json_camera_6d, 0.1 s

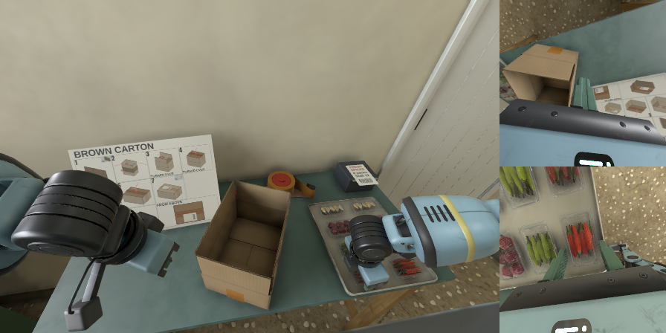R 308 294 568, 28 71 65, 13 64 -75, 58. L -160 173 380, 10 59 80, -94 -21 27, 0. Base. Head -9 40. Camera 621, 0 -76 -64
{"right": {"position": [0.308, 0.294, 0.568], "rotation": [0.951, -0.298, -0.084, 0.135, 0.643, -0.754], "gripper": 0.058}, "left": {"position": [-0.160, 0.173, 0.380], "rotation": [-0.328, 0.776, -0.538, -0.939, -0.209, 0.272], "gripper": 0.000}, "base": [0.000, 0.000, 0.000], "head": [-0.149, 0.701]}

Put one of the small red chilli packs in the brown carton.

{"right": {"position": [0.308, 0.286, 0.561], "rotation": [0.951, -0.297, -0.083, 0.135, 0.642, -0.754], "gripper": 0.055}, "left": {"position": [-0.160, 0.173, 0.380], "rotation": [-0.328, 0.776, -0.538, -0.939, -0.209, 0.272], "gripper": 0.000}, "base": [0.000, 0.000, 0.000], "head": [-0.148, 0.701]}
